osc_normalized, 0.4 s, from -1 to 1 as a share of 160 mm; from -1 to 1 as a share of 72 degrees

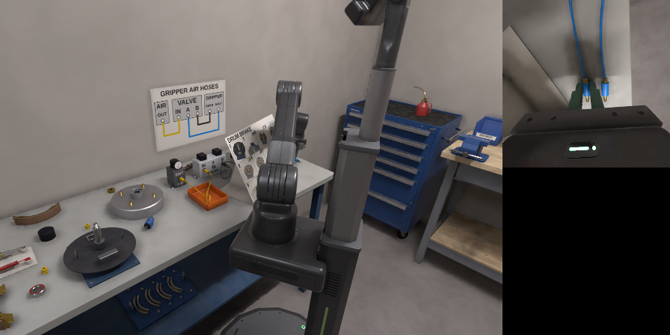R 142 -688 876, 10 5 -99, -58 -81 -10, 13. Base. Camera -117 801 1568, 28 -85 -45, -94 -33 4

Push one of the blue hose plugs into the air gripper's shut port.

[-0.006, -0.003, 0.076, 0.000, 0.000, 0.000, 1.00, 0.000, 0.000, 0.000]
